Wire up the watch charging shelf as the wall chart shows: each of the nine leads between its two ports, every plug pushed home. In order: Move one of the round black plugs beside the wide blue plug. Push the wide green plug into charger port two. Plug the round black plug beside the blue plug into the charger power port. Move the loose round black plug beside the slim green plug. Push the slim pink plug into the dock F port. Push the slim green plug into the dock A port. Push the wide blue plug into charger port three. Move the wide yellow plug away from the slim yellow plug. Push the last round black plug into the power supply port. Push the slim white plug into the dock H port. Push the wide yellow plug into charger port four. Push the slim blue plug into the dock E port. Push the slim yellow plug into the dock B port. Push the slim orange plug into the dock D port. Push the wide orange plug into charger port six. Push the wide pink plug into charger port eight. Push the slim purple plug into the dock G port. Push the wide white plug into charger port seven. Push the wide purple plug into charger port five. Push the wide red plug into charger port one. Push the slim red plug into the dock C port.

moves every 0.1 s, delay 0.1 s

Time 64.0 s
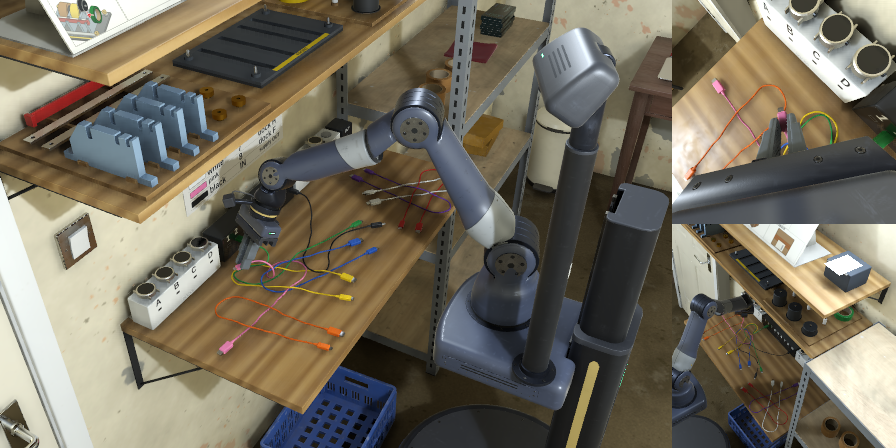C537 R443765575460588476447500585012e537670571

R524500553500515499500
R524499552501514500500
R524500552501515500500
R524499553500515499500
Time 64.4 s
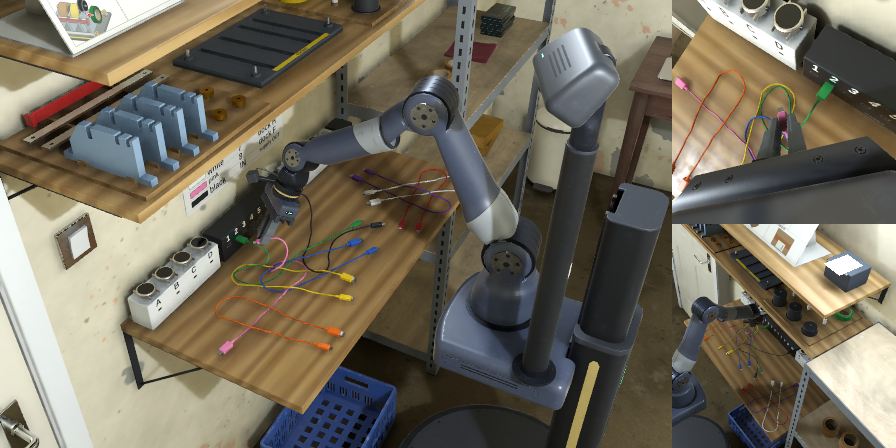C537 R453765598456589485468500595012e544667578

R524499553500515499500
R523500552500515500500
R523500552501514500500
R523499552501514499500
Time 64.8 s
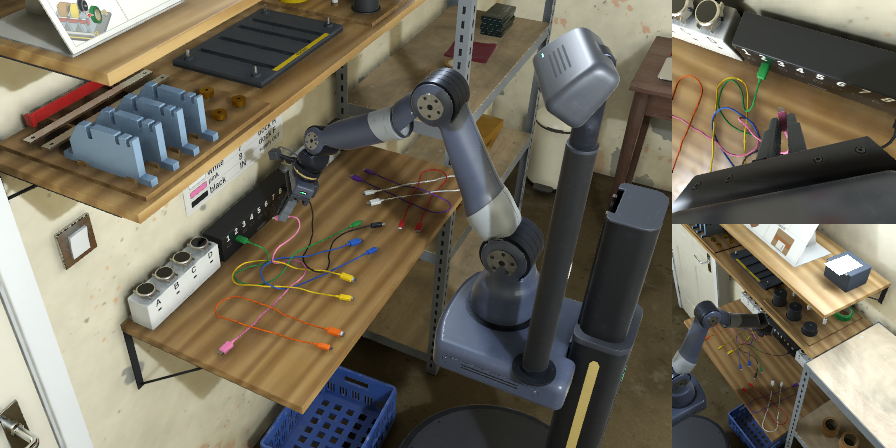C537 R463765621454589495489500599012e549666584

R524499552500515499500
R524500552500515500500
R523500553501515500500
R523499552501515499500
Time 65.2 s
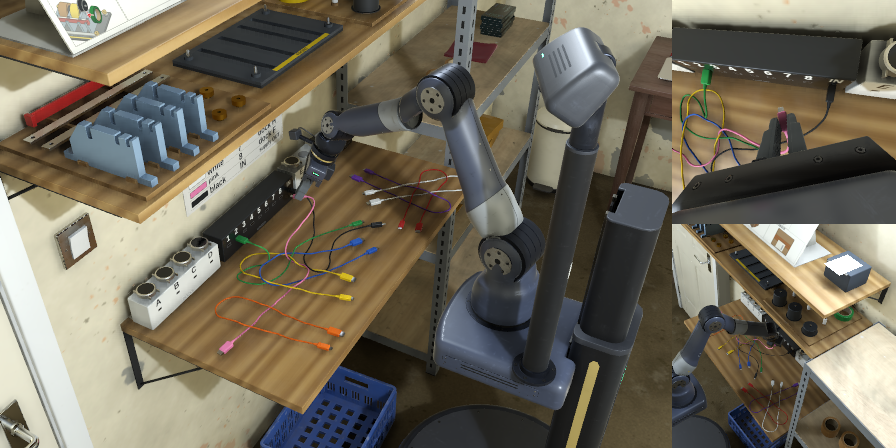C537 R473765644455589505511500599012e553667592

R524499552500515499500
R524499552500514500500
R524499553501514500500
R522500550501514500500
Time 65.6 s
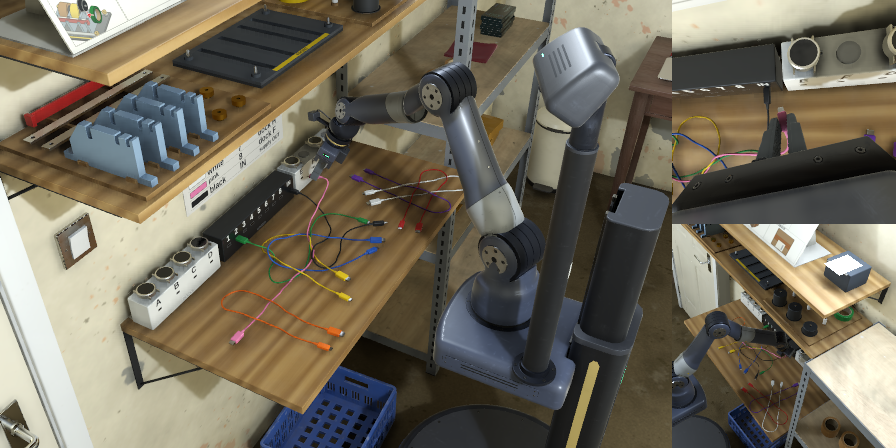C537 R484765667457589514533500595012e555669600

R518503543500513500500
R514508535500510500500
R507516525501507500500
R499522515
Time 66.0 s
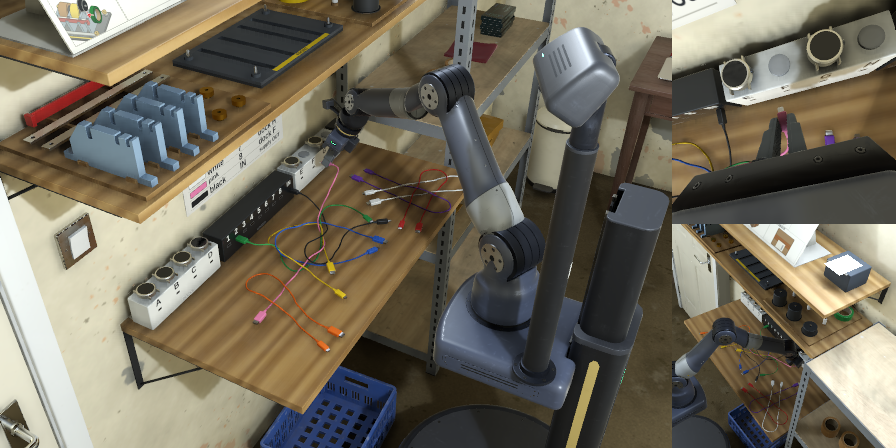C537 R491767684461589521548501588012e556674608

R495519508500501500500
R494513504
R495505502
R496501502
